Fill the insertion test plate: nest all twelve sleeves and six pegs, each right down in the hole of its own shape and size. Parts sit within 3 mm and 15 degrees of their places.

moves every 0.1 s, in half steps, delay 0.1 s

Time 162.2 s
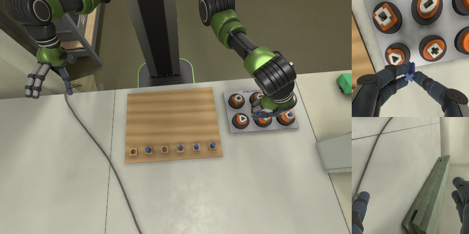C569 R391618326484553416490415448126t500425646i512574647m488574647e412610441 L572650314494600501597506476006t500513645i512489646m488490647e530606399

L552520517499494498500
L524516509
hold
hold
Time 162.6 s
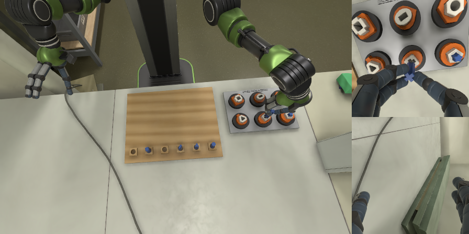C569 R391618326484553416490415448126t500425646i512574647m488574647e412610441 L584653318494600501598506479006t500513645i512489646m488490647e533606399

L499498503
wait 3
L498498501
L497498499
hold
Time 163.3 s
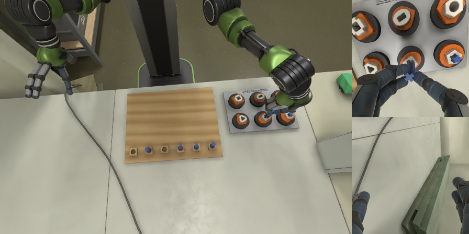C569 R391618326484553416490415448126t500425646i512574647m488574647e412610441 L584654318495600501598505480006t500513645i512489646m488490647e533606399

L498498501
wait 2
L499502503501498502500
L497506504503496501500
L497508504
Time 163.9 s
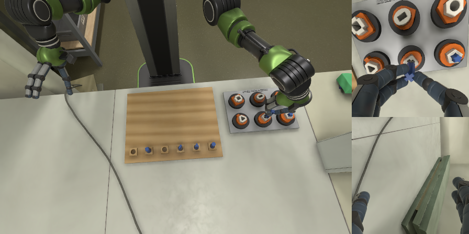C569 R391618326484553416490415448126t500425646i512574647m488574647e412610441 L583654318494600501598506480006t500513645i512489646m488490647e533606399

L498506501
L498506501
L498508501
L499506503
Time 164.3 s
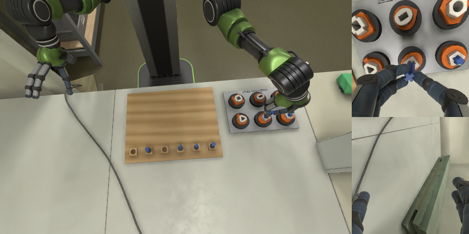C569 R391618326484553416490415448126t500425646i512574647m488574647e412610441 L583655318494600502598506481006t500513645i512489646m488490647e533606398

hold
hold
hold
L501504502
L501510502
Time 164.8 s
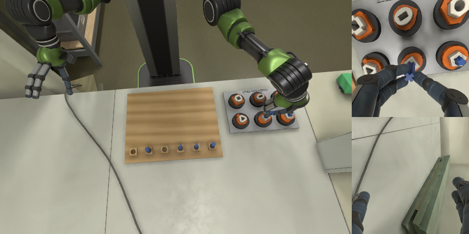C569 R391618326484553416490415448126t500425646i512574647m488574647e412610441 L583656318494600502598506481006t500513645i512489646m488490647e533606399

L499516503
L498518501
L498520501
L498522501
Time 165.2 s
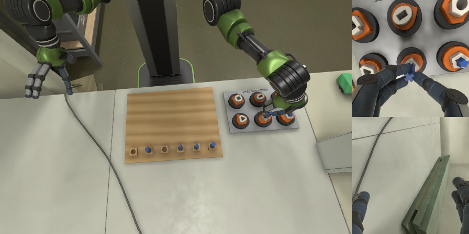C569 R391618326484553416490415448126t500425646i512574647m488574647e412610441 L583659318494600502598506481006t500513645i512489646m488490647e533606399

L499522503
L499520503
L499518503
L500512500
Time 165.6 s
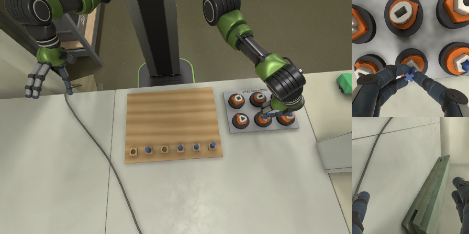C569 R391618326484553416490415448126t500425646i512574647m488574647e412610441 L583663318494600502598506481006t500513645i512489646m488490647e533606399

hold
L499502503
L499500503
hold
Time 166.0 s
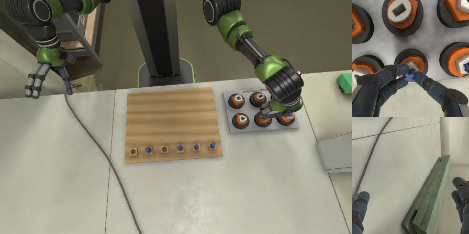C569 R391618326484553416490415448126t500425646i512574647m488574647e412610441 L583664318494600502598506481006t500513645i512489646m488490647e533606399

hold
Lt500496499i500503499m500504499
Lt500501500i500501500m500501500
Lt500502500i500499500m500499500
Lt500503500i500497500m500497500
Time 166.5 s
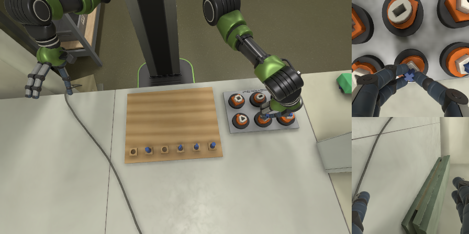C569 R391618326484553416490415448126t500425646i512574647m488574647e412610441 L583664318494600502598506481008t500514645i512488647m488489647e533606399

Lt500504500i500496500m500496500
Li500496500
hold
Lm500497500
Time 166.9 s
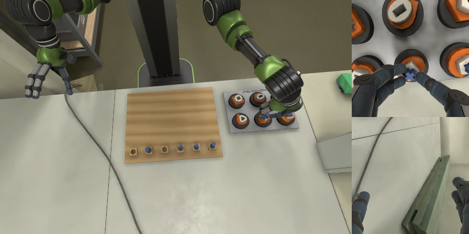C569 R391618326484553416490415448126t500425646i512574647m488574647e412610441 L583665318494600502598506481015t500517645i512485647m488486647e533606399

L498492501i500499500
L498478501
L482468495500504500500i500499500
L455466484500508500500
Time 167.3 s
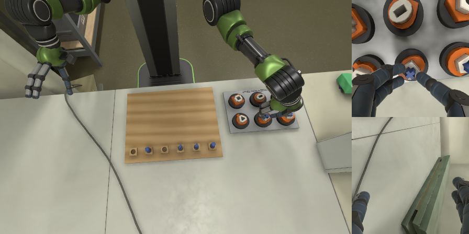C569 R391618326484553416490415448126t500425646i512574647m488574647e412610441 L583663318494600502598506481017t500518645i512483647m488483647e533606399

L422474470500512500500t500502501i500498500m500498500
L395484461500516500500
L382492456500518500500
L377496454500518500500t500501500m500499499
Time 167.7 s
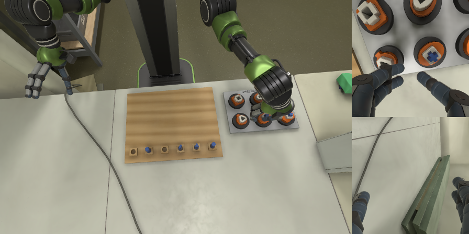C569 R391618326484553416490415448126t500425646i512574647m488574647e412610441 L570659313495600502596506474020t500519646i512482647m488482647e530606398

L376496452498518501500
L376498452498518501500
L376498452498518501500
L376498452498520501500
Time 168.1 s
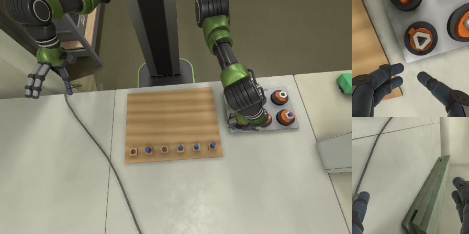C569 R391618326484553416490415448126t500425646i512574647m488574647e412610441 L549659304495600503593505464021t500520646i512481647m488481646e524606395

L377498454501520502500
L377498454499518503500
L381500454498518501500
L389502457498516501500
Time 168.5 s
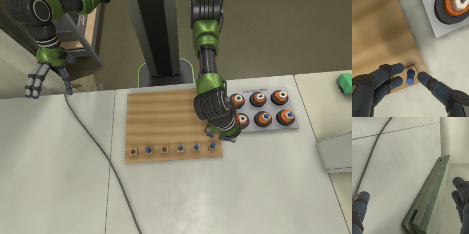C569 R391618326484553416490415448126t500425646i512574647m488574647e412610441 L528659295495600503588506454021t500520646i512481647m488481646e518603389

L409504466500514500500
L431504475500510500500
L458504486
L480502494498504501500
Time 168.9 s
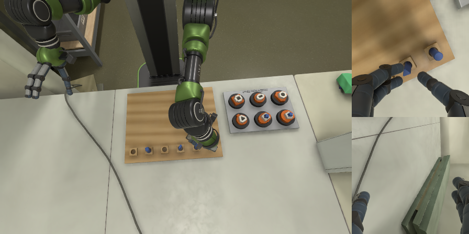C569 R390618326484553416490415448126t500425646i512574647m488574647e412610441 L512660289496600503584505447021t500520646i512481647m488481646e512600383

hold
hold
hold
L504508503
L504516503
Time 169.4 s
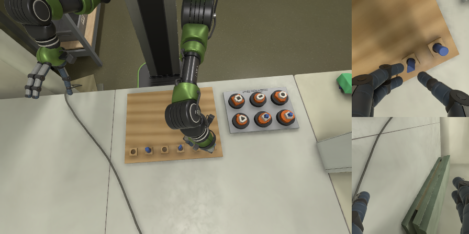C569 R390618326484553416490415448126t500425646i512574647m488574647e412610441 L511660289496600503584505446021t500520646i512481647m488481646e511599382

L504522503
L501524502
L501524502
L501522502
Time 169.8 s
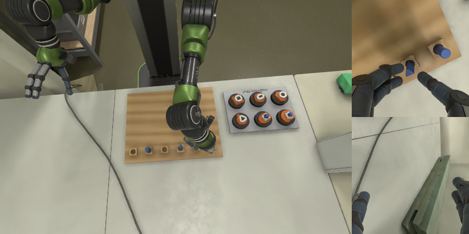C569 R390618326484553416490415448126t500425646i512574647m488574647e412610441 L511663289496600503584505446021t500520646i512481647m488481646e512599382

L501514502
hold
hold
Lt500496500i500505500m500503500
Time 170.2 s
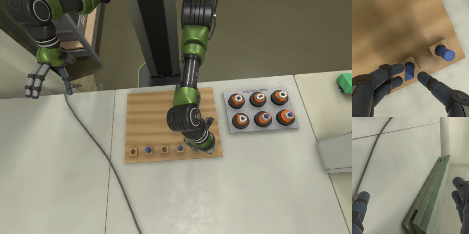C569 R390618326484553416490415448126t500425646i512574647m488574647e412610441 L511666289496600503584505446021t500520646i512481647m488481646e512599382

Lt500495500m500504500
Lt500495500i500506500m500504500
Lt500495500i500506500m500504500
Lt500495500i500506500m500504500
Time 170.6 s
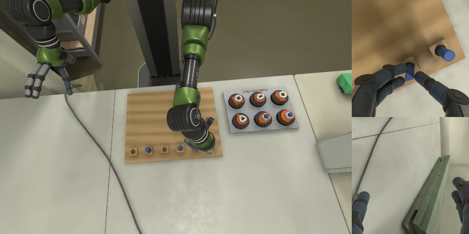C569 R390618326484553416490415448126t500425646i512574647m488574647e412610441 L511666289496600503584505446012t500515646i512487647m488485646e512599382

Lt500499500i500501500m500504501
Lt500498499i500503499m500501500
Lt500494497i500505497m500503498
Lt500491496i500507497m500505497
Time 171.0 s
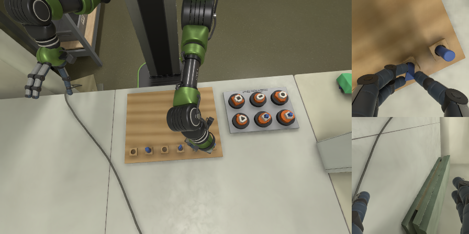C569 R390618326484553416490415448126t500425646i512574647m488574647e412610441 L511666289496600503584505446010t500514646i512488647m488486647e512599382

Lt500493497i500506498m500504498
hold
L501486502
L501470502501498502500i500506498
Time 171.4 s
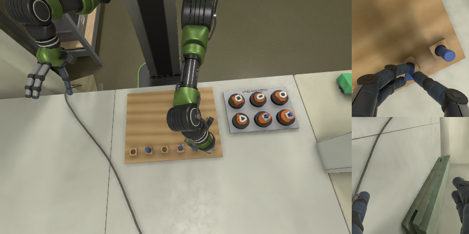C569 R390618326484553416490415448126t500425646i512574647m488574647e412610441 L511666289496600503584505446008t500513645i512489647m488487646e512599382

L506446504501492502500
L516428510500484500500
L543426526500476500500m500505499
L571434544500470500500t500493497i500507497m500505498
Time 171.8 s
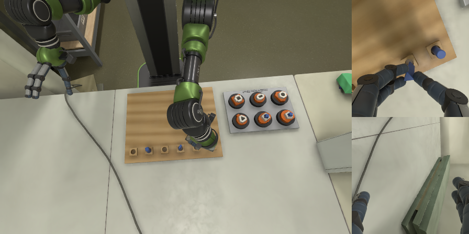C569 R390618326484553416490415448126t500425646i512574647m488574647e412610441 L513657290495600503587506451008t500513645i512489647m488487646e512599382

L597456556500464500500t500492497m500506498
L609476564500462500500i500508497
L615490565502462499500i500507497
L616496567502462499500
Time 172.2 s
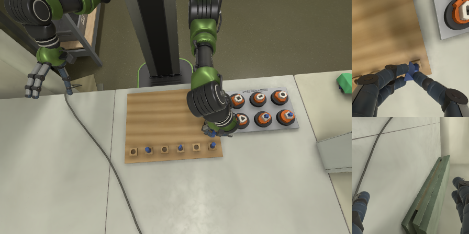C569 R391618326484553416490415448126t500425646i512574647m488574647e412610441 L529650299494600501595506470008t500513645i512489647m488487646e517603388

L615498565502462499500
L613502566500464500500
L607504563500466500500
L595510557500468500500
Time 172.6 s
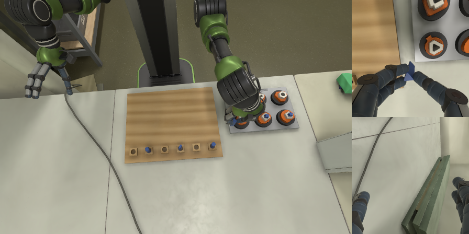C569 R391618326484553416490415448126t500425646i512574647m488574647e412610441 L548650310494600500599506491008t500513645i512489647m488487646e522606395

L568516541502476499500
L541520527501484497500
L519516513
hold
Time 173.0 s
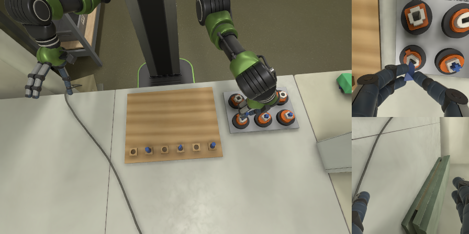C569 R391618326484553416490415448126t500425646i512574647m488574647e412610441 L560653317494600500600506505008t500513645i512489647m488487646e526607399

hold
hold
L499500503501492502500
L499500503501486502500
L498500501499482503500
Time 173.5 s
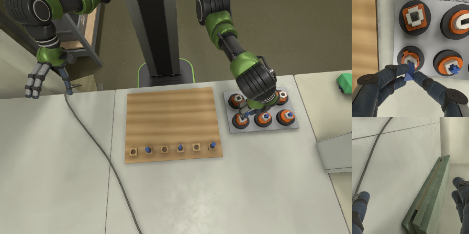C569 R391618326484553416490415448126t500425646i512574647m488574647e412610441 L560654317494600500600506506008t500513645i512489647m488487646e526607400

L500502500499480503500
L499502503499480503500
L499502503499480503500
L499502503499480503500
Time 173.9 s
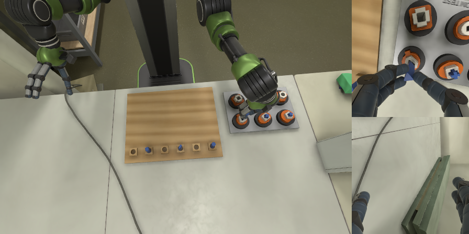C569 R391618326484553416490415448126t500425646i512574647m488574647e412610441 L560654317493600499598507518008t500513645i512489647m488487646e526606398

L499502503499480503500
L499502503
L499504503
L501504502500498500500
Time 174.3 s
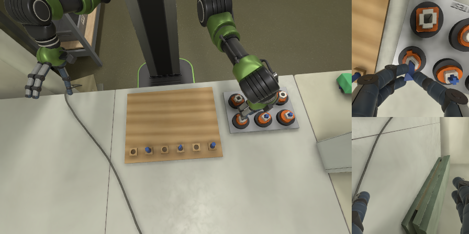C569 R391618326484553416490415448126t500425646i512574647m488574647e412610441 L560655317492600497595509529008t500513645i512489647m488487646e527606397

L501506502t500493498m500507497
L501508502
L498512501
L498518501
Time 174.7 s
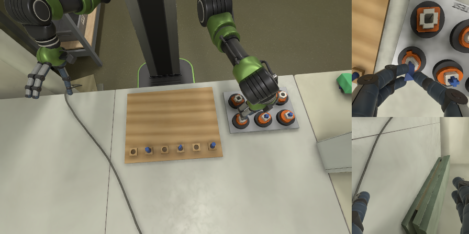C569 R391618326484553416490415448126t500425646i512574647m488574647e412610441 L560656317492600497595509529008t500513645i512489647m488487646e527606397

L498520501
L499522503
L499522503
L501522502
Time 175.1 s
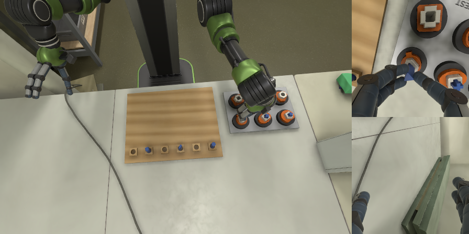C569 R391618326484553416490415448126t500425646i512574647m488574647e412610441 L560659317492600497595509529008t500513645i512489646m488487646e527606397

L501522502
L501518502
L499514503
hold
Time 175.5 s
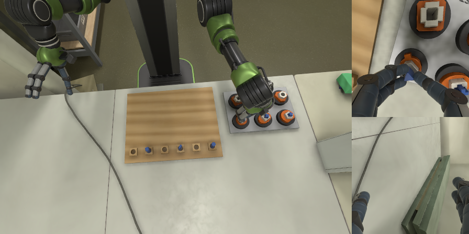C569 R391618326484553416490415448126t500425646i512574647m488574647e412610441 L560663317492600497595509529008t500513645i512489646m488487646e527606397

hold
hold
Lt500496499i500503499m500503499
Lt500499500i500501500m500501500
Lt500502500i500498500m500498500
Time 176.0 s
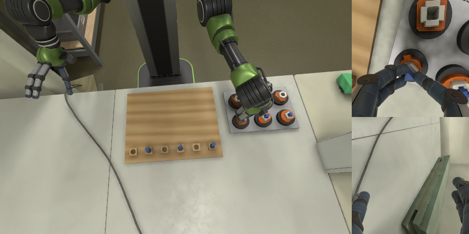C569 R391618326484553416490415448126t500425646i512574647m488574647e412610441 L560664317492600497595509529008t500513645i512489647m488487646e527606397

Lt500503500i500497500m500497500
Lt500504500i500496500m500496500
Lt500504500i500496500m500496500
Li500496500m500498500
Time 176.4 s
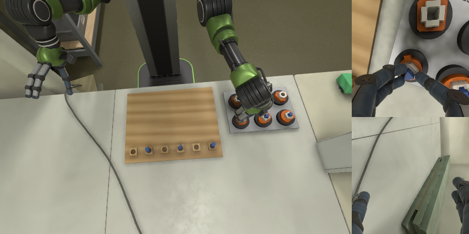C569 R391618326484553416490415448126t500425646i512574647m488574647e412610441 L560664317492600497595509529015t500517646i512486647m488484646e527606397

hold
Lt500501500i500498500
hold
L500492500
L500478500
L481468493500502500500
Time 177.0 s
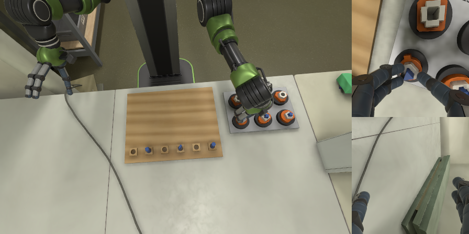C569 R391618326484553416490415448126t500425646i512574647m488574647e412610441 L560664317492600497595509529020t500519646i512482647m488482646e527606397

L449466480500508500500
L412474464500512500500t500498499i500502499
L387484452500514500500t500495498i500504498m500503499
L375492446500516500500t500499500i500501500m500500501
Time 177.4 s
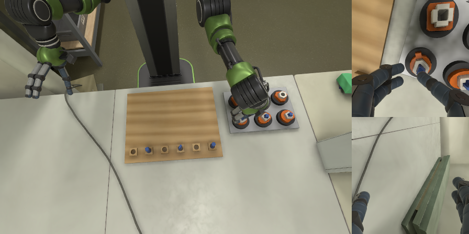C569 R391618326484553416490415448126t500425646i512574647m488574647e412610441 L553659314492600498596508526020t500519645i512482647m488482646e525606396

L373496445500516500500t500497500i500502500m500502500
L373498445500516500500t500495498i500504499m500504499
L373498447500516500500t500499500i500501500m500502500
L372498448500516500500t500499500i500501500m500502500
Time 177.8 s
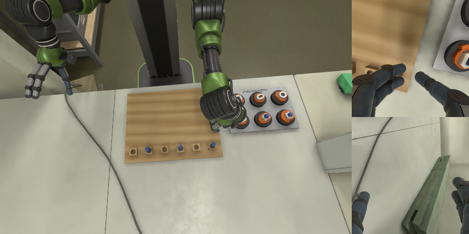C569 R391618326484553416490415448126t500425646i512574647m488574647e412610441 L532659304492600499598508517013t500515644i512485646m488484646e519603388

L371498446500516500500t500504502i500498501m500498501
L376500448500516500500t500499500i500501500m500501500
L383500449498516501500t500501501i500499501m500500501
L401502458498514501500
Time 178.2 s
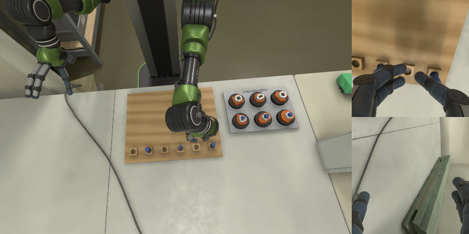C569 R390618326484553416490415448126t500425646i512574647m488574647e412610441 L510659295493600500599507508013t500515645i512486646m488485646e510597378

L426504470498510501500
L455506484
hold
L495500498
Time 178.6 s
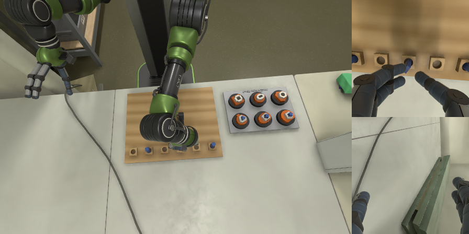C569 R390618326484553416490415448126t500425646i512574647m488574647e412610441 L495660288493600500600507501014t500516646i512485647m488485647e503590371

hold
hold
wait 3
L504498503
hold
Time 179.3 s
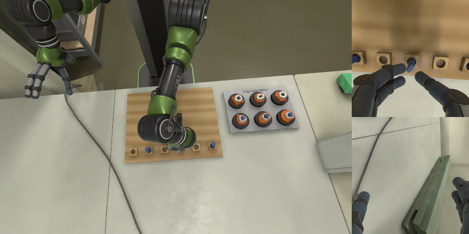C569 R390618326484553416490415448126t500425646i512574647m488574647e412610441 L495660288493600500600507501014t500516646i512485647m488485647e503590371

hold
hold
L501506502500502500500
L502514504
L502522504
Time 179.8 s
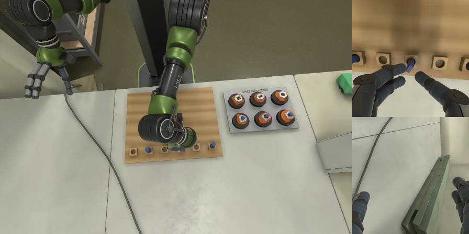C569 R390618326484553416490415448126t500425646i512574647m488574647e412610441 L495660288493600500600507501014t500516646i512485647m488485647e503590371

L501524502
L501524502
L501520502
L501514502500500500500
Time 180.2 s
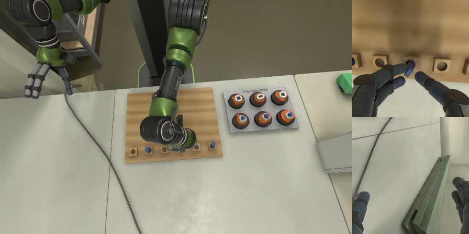C569 R390618326484553416490415448126t500425646i512574647m488574647e412610441 L495664288493600500600507500014t500516646i512485647m488485647e503589370

hold
hold
Lt500495500i500505500m500506500
Li500506500
